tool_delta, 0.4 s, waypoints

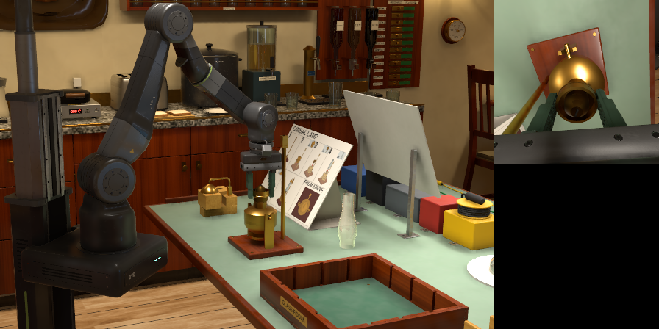R 42 548 2018, 0 100 0, -97 0 -25, 51. Base. Camera 1514, 0 22 97, 100 -1 0

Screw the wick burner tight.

R500500499500500581490 B501500500
